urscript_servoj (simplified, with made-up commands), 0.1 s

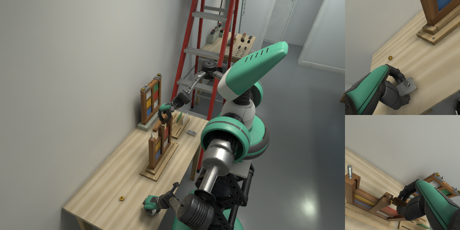R joints 91 36 -94 127 50 -89 96, 401 -31 310, 0 1 -100, 100 -6 0, 13, tips 14 32 124, 24 59 125, 6 61 125, -10 43 56, -22 42 51. L joints -10 83 -51 116 -19 -32 101, 272 342 15, 0 0 -100, -100 2 0, 32, tips 15 -22 124, 23 -68 125, 6 -69 124, -10 -43 56, -22 -41 51. Torso joints 365. Base. Camera -33 886 1158, 30 -72 -62, -90 -43 5
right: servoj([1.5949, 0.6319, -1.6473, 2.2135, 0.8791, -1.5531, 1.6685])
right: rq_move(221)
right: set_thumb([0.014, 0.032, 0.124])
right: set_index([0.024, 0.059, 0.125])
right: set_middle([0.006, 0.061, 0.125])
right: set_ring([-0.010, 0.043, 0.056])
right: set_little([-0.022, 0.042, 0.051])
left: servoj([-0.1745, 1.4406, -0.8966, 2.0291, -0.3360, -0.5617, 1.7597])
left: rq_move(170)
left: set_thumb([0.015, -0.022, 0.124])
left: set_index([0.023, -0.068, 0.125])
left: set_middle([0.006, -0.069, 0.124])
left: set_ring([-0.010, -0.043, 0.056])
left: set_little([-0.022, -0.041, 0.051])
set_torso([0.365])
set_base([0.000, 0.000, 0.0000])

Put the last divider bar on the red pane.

right: servoj([1.5941, 0.6347, -1.6438, 2.2037, 0.8892, -1.5469, 1.6566])
right: rq_move(254)
right: set_thumb([0.016, 0.051, 0.118])
right: set_index([0.022, 0.048, 0.122])
right: set_middle([0.005, 0.052, 0.122])
right: set_ring([-0.011, 0.043, 0.056])
left: servoj([-0.1737, 1.4374, -0.8976, 2.0259, -0.3336, -0.5617, 1.7560])
left: rq_move(210)
left: set_thumb([0.017, -0.042, 0.119])
left: set_index([0.022, -0.059, 0.123])
left: set_middle([0.006, -0.061, 0.122])
left: set_ring([-0.010, -0.043, 0.055])
left: set_little([-0.021, -0.041, 0.052])
set_base([0.000, 0.000, 0.0001])
